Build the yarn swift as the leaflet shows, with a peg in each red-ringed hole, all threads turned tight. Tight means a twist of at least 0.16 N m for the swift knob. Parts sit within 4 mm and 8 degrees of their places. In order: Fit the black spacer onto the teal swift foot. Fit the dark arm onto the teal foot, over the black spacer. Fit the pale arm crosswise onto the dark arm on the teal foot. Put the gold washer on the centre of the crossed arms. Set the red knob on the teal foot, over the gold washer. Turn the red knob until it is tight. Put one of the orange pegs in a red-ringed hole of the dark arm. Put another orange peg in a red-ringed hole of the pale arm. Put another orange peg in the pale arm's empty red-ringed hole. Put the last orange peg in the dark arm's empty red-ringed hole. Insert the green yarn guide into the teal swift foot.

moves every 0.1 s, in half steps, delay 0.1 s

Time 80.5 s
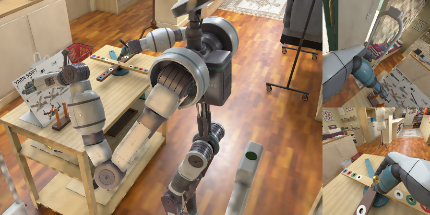C537 R431765744444582515524498597016t521532653i523581655m509554580e566701720 L367700557460557572583490555119t521514652i530370654m506370654e449761477

R490492506493486462500t502513497m500502498
R490494506493486462500
R489496505493486462500
R488498503495486463500
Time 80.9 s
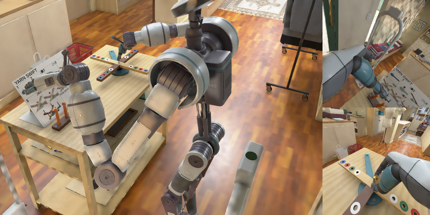C537 R430765744466594506513498599017t521532653i523582655m509556578e558699721 L367700557460557572583490555119t521514652i530370654m506370654e449761477

R488498503497486462500e445484499
R490498504497488462500
R490498504497488462500
R488502500498486463500
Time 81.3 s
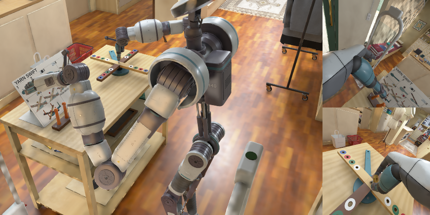C537 R429765745489599502505498600017t521532653i523582655m509556578e550696721 L367700557460557572583490555119t521514652i530370654m506370654e449761477

R487502501500486462500
R488502503501486461500
R487500501503486463500
R488504500503486463500
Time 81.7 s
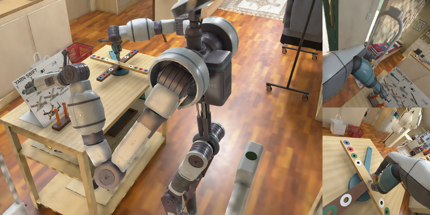C537 R427766745519598502493499600017t521532653i523582655m509556578e534695718 L367700557460557572583490555119t521514652i530370654m506370654e449761477

R488504500505488464500e433488481
R490508499507488462500
R492508498507486462500
R492512495505486464500
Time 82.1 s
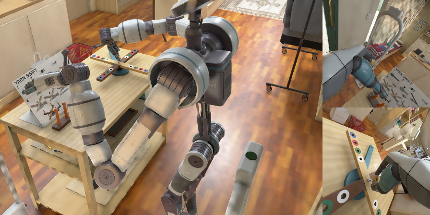C537 R426766746540591508484499599017t521532653i523582655m509556578e524693715 L367700557460557572583490555119t521514652i530370654m506370654e449761477

R493510497506488465500
R493508497507488470500
R496508498507490477500
R499506498505494485500
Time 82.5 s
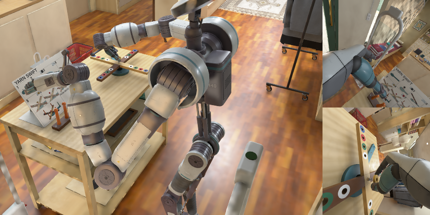C537 R426768745560578516475499597017t521532653i523582655m509556578e511694709 L366700557460557572583490555119t521514652i530370654m506370654e449761477

hold
hold
hold
R499506498504500500500
R499512498506500498500
